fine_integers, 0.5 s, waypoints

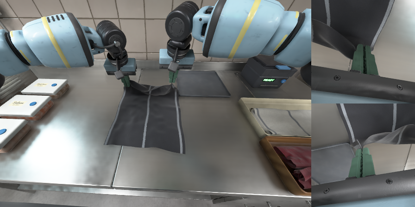R 606 -44 138, 22 1 -97, -3 100 1, 2. L 626 157 95, 22 0 -98, -2 100 0, 2. Base. Head 3 46. Camera 205 4 403, 70 3 -72, 5 -100 0
60605,-4432,13809,-483,29172,141,171,62629,15725,9455,-329,29227,-18,243,0,0,0,502,7981

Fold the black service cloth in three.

57296,-4710,11686,-387,29421,137,0,60908,15602,8177,-197,29409,-37,0,-13,-5,0,498,7986
